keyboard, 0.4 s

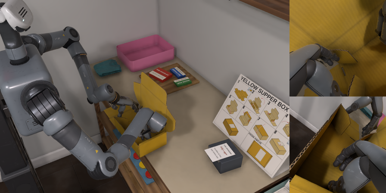R -57 1103 1077, 1 100 -2, -44 2 90, 34, tips 17 22 123, 26 72 125, 6 72 125, -15 73 121. L -152 1064 1231, 0 100 1, -84 0 -54, 94, tips 15 9 123, 29 -101 125, 6 -101 124, -17 -101 121. Base. Camera 1123, -4 61 79, 100 6 0

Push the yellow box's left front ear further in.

R> z4 L> d14 r1 s22 z2
